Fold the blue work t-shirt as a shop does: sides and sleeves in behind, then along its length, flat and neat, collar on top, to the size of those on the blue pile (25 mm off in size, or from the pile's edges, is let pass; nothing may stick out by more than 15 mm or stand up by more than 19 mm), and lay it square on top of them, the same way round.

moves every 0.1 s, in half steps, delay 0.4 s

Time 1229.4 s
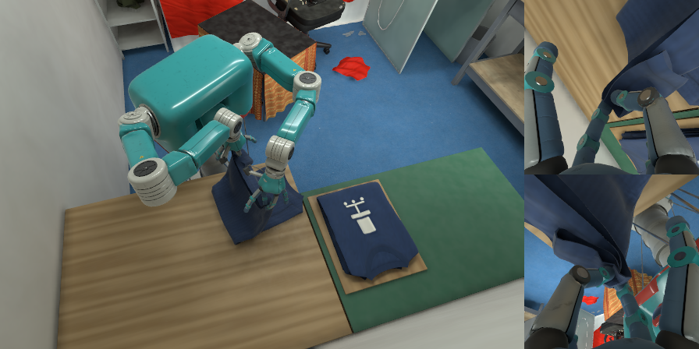C560 R476723407504597523456481588000t500495621i575500622m500507625r424500622e432660337 L504722349482588455454533582000t500508620i575500622m500496624r425500622e539682440

R463488485507500507500 L465490485491502505500
R461496482507498509500 L461498484491500507500
R457502482506498511500 L459504482491500509500
R457504482506498513500 L457506482491502509500
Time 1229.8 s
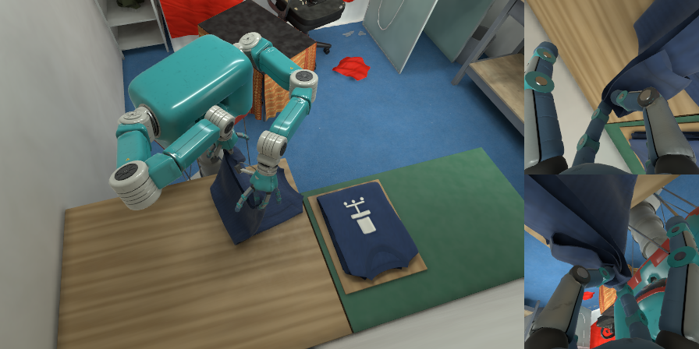C560 R470715404501596528456476586000t500495621i575500622m500507625r424500622e423658334 L498715345481585450452537580000t500508620i575500622m500496624r425500622e535679438

R459506482506498513500 L459508482489502510500
R463510483506498511500t500527476 L463510485489502508500
R467512485505500509500 L468512489491502507500
R472514488503500508500 L472514490493502507500
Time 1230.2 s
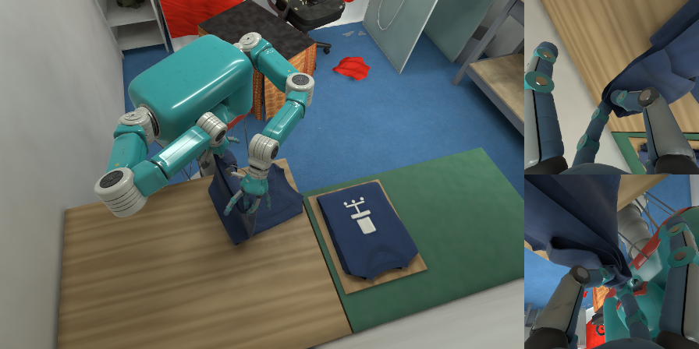C560 R460715399493594533457467584000t500496621i575500622m500507625r424500622e413661330 L488715340475579444451539578000t500508620i575500622m500496624r425500622e531681435

R474516492503498508500 L476516491495502505500
R481516493503498506500 L481514493495502505500
R483512494501500504500e486502498 L485512494495500505500
R487510496501500504500 L487510496
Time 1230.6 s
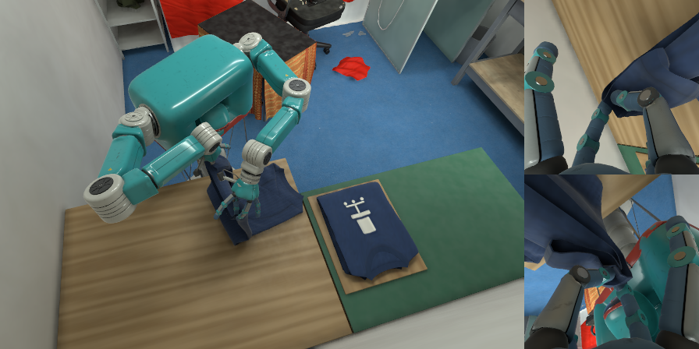C560 R453717396486592536459462583000t500496621i575500622m500507625r424500622e407664328 L482718337470574440449541576000t500508620i575500622m500496624r425500622e529684434

R490508498 L488508498496500503500
R493504497502500502500 L492504499
R496502499 L496502501
hold
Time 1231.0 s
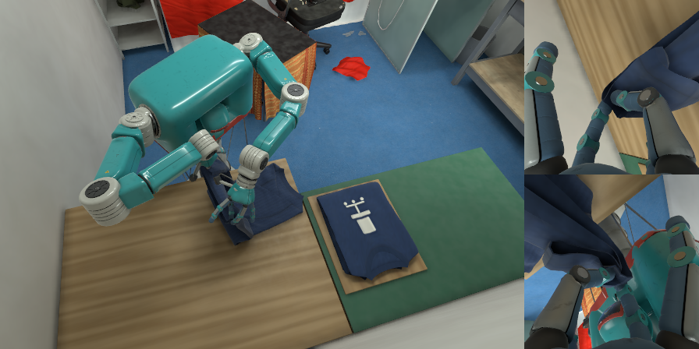C560 R449721394482591537460459582000t500496621i575500622m500507625r424500622e404666327 L478722335467571438448542575000t500508620i575500622m500496625r425500622e528688433

hold
hold
hold
hold
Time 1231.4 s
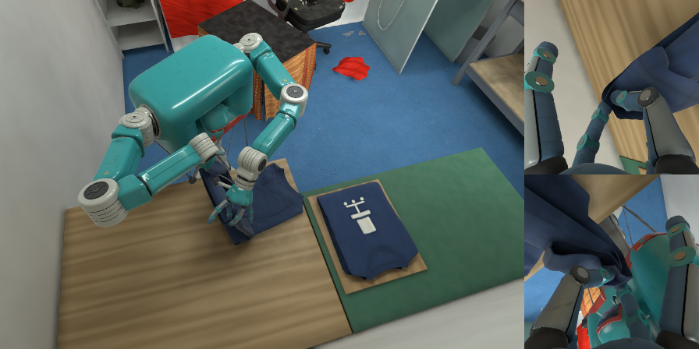C560 R448723393481590538461457581000t500496621i575500622m500507625r424500622e402667327 L476723335467570437448542574000t500508620i575500622m500496625r425500622e527690433

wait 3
R498494502 L498494500
R498490502 L498490500498500500500
R498482500498500500500 L498482502
R498474500498500502500 L498474502496500503500
R498468500 L496468501
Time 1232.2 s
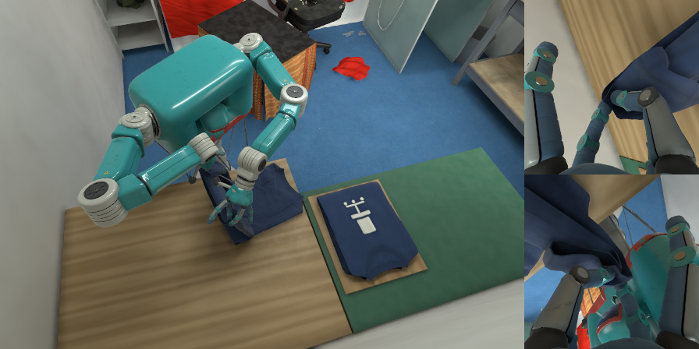C560 R448723393481591538461457581000t500496621i575500622m500507625r424500622e402667327 L477723335467570437448542574000t500508620i575500622m500496625r425500622e527690433

R496466501500498502500 L496464499496502503500
R494466501498498502500 L496464499494502503500
R494466501 L496466501494500503500
R496466499498500502500 L496466501494500503500
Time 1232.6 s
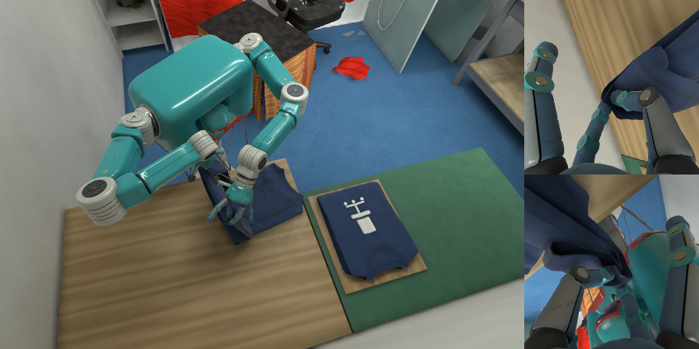C560 R448719393481591537461458582000t500496621i575500622m500507625r424500622e402665327 L476720335466569436447543573000t500508620i575500622m500495625r425500622e528688433

R491468497 L491466497494500503500
R490468498498500502500 L489468496494500503500
R487468496499498504500 L485470496492500503500
R485472496 L485472496493500505500
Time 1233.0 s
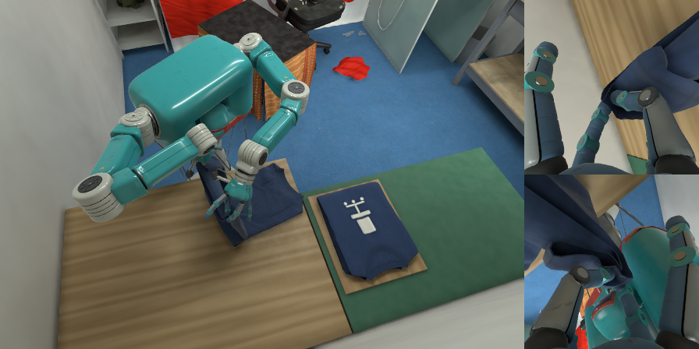C560 R447712393479591536461458582000t500496621i575500622m500507625r424500622e401662328 L476713335464566434447544572000t500508620i575500622m500495625r425500622e528686433

R485478496500500502500 L485476494495500505500
R488484498500500502500 L489482496
R494488499 L492488499498500500500
hold
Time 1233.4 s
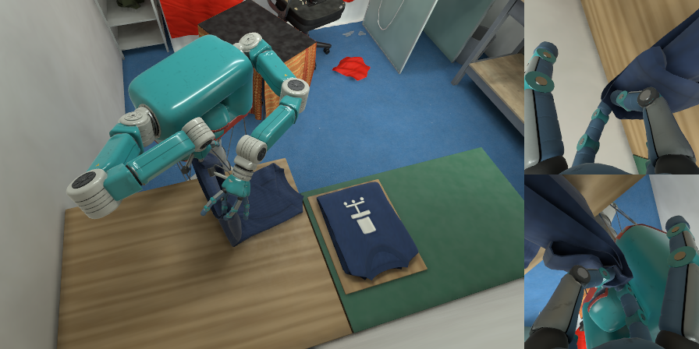C560 R445706392477591535461458582000t500496621i575500622m500507625r424500622e399659329 L474706334463562431446546570000t500508620i575500622m500495625r425500622e528683433

R498496500 L498496500
hold
hold
hold
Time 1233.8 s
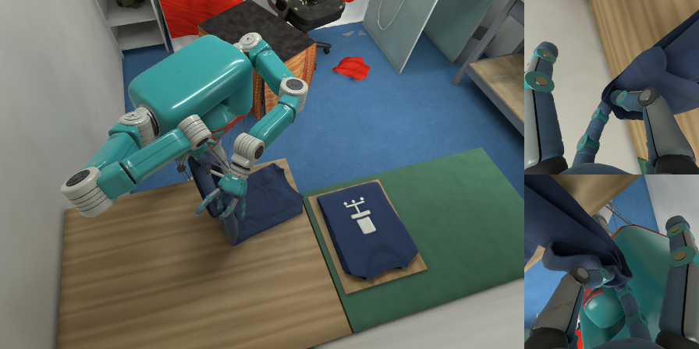C560 R443702391476590535461458582000t500496621i575500622m500507625r424500622e397658330 L471702333461559429445546569000t500508620i575500622m500495625r425500622e526682433

hold
hold
hold
hold
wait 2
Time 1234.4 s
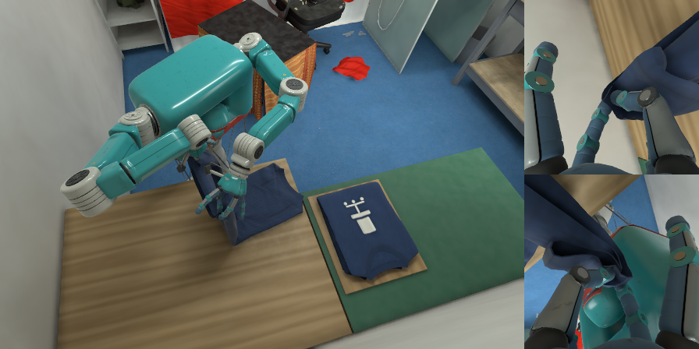C560 R443702391476590535461458582000t500496621i575500622m500507625r424500622e397658330 L471702332461559429445546569000t500508620i575500622m500495625r425500622e526682433

hold
R496500501 L496498501498500500500
R492502499 L494500499496500501500
R487504496498500502500 L487504496494502501500
R483506494499500504500 L483508494494502503500
R481510493501500504500 L481512493492500503500
R481514493501498504500 L483514492490498503500
R485516494501498504500 L485514496490498503500
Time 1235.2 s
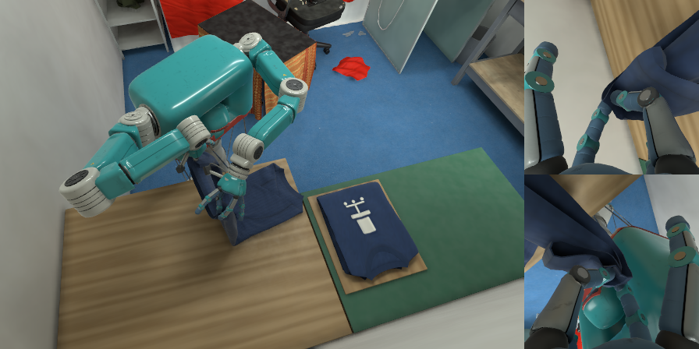C560 R442703390475590535461458582000t500496621i575500622m500507625r424500622e396658330 L471702332461558428445547568000t500508620i575500622m500495625r425500622e526683433

R490518498 L490516498492500501500
R492520499 L491520497492500501500
R492522499 L492522499494498501500
R494524499 L492524501494498499500
